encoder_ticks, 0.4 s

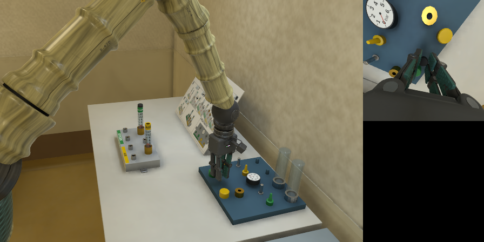R joints 131 7 -7 101 1 -29 97, 744 -341 65, 0 0 -100, -95 31 0, 19. Torso joints 691. Base. Camera -102 -822 743, 71 54 -45, 62 -78 3
3536,2127,1968,3201,2064,1716,3152,19,691,0,0,2048

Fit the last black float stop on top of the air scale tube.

3582,2067,1997,3237,2090,1700,3193,15,690,0,0,2048
